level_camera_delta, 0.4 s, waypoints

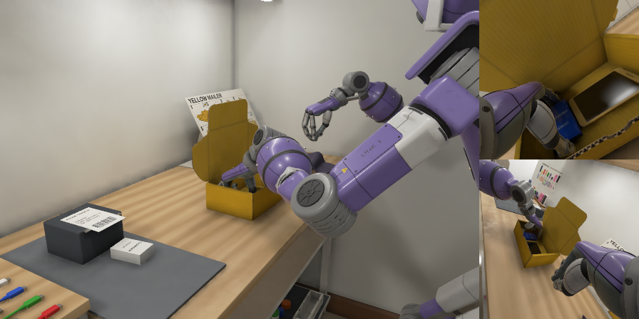R 241 272 1186, -17 98 -3, -97 -17 -16, 0, tips 13 40 123, 22 48 125, 4 50 125, -12 51 122. L -2 416 974, 1 100 0, 84 -1 -54, 81, tips 15 1 124, 24 -96 125, 6 -95 125, -10 -43 56. Base. Camera 1214, 0 28 96, 100 0 0

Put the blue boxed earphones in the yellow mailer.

R500500500t501503499i500501500m500499501r500500500 L500501500500500500510t500505500i500497500m500492500r500503511 B500500500
